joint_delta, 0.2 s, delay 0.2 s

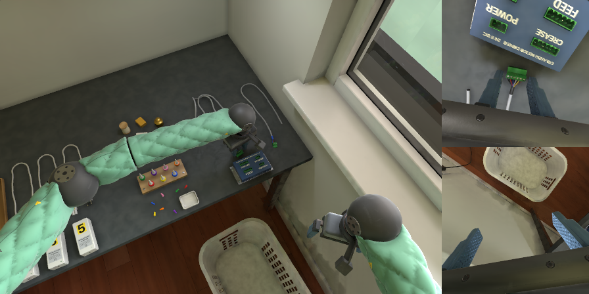R joints 100 75 -89 110 -84 99 -145, 674 -506 992, 0 0 -100, 0 100 0, 110. L joints 84 -3 -88 47 -96 86 -78, 960 -193 790, 0 0 -100, -78 62 0, 38. Torso joints 548. Camera 469 -287 1722, 45 15 -88, 29 -96 -2

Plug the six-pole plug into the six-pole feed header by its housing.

R500500500501500500500500 L495500497499497494500500
